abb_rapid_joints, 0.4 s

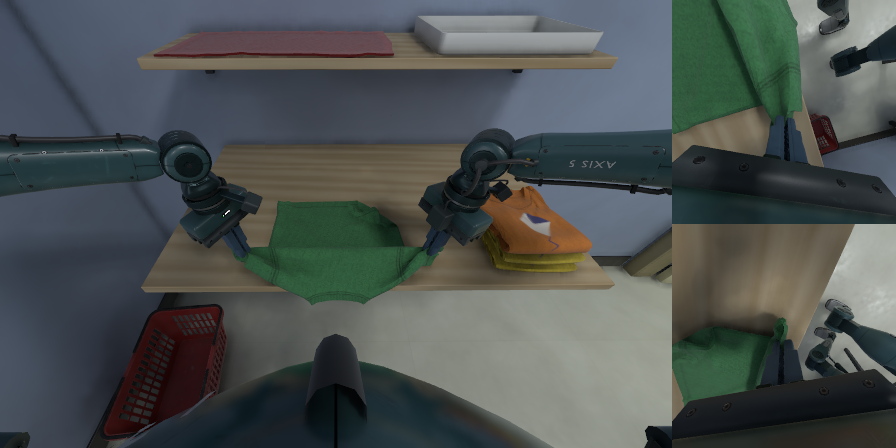R joints 104 48 -115 106 -80 67 -66, 447 -192 856, 0 13 -99, -86 -50 -6, 4. L joints 100 49 -111 107 98 -69 -67, 442 188 856, -1 -14 -99, -85 52 -7, 3. Torso joints 328. Base. Head 0 45. Camera 111 0 1258, 71 0 -71, 0 -100 0
T_ROB_R: MoveAbsJ [103.6,47.6,-115.1,105.8,-80.1,67.0,-66.5], vmax, fine, tool0;
T_ROB_R: g_MoveTo 3.7;
T_ROB_L: MoveAbsJ [100.2,48.6,-110.6,106.8,97.9,-69.1,-66.9], vmax, fine, tool0;
T_ROB_L: g_MoveTo 3.0;
Set_torso [327.9];
Set_base [0.0,0.0,0.0];
Set_head [0.0,45.0];

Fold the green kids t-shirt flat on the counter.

T_ROB_R: MoveAbsJ [100.7,46.2,-115.6,103.2,-81.9,64.6,-67.6], vmax, fine, tool0;
T_ROB_R: g_MoveTo 0.0;
T_ROB_L: MoveAbsJ [97.4,47.4,-111.1,104.3,95.7,-66.7,-67.9], vmax, fine, tool0;
T_ROB_L: g_MoveTo 0.0;
Set_base [0.1,0.0,0.0];
